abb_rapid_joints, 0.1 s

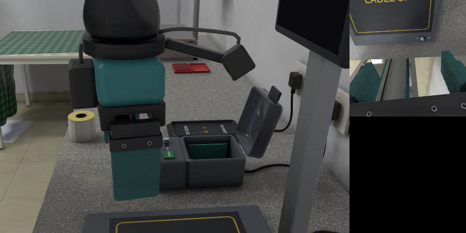R joints 24 11 137 0 31 -32, 502 -221 270, 0 0 -100, 13 -99 0, 94. Torso joints 878. Camera 508 -540 453, 11 91 -41, 99 -11 2
MoveAbsJ [24.0,11.4,137.2,-0.1,31.3,-31.5], vmax, fine, tool0;
g_MoveTo 94.0;
Set_torso [878.3];

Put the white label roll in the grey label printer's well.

MoveAbsJ [14.7,13.0,142.8,-0.1,24.2,-27.2], vmax, fine, tool0;
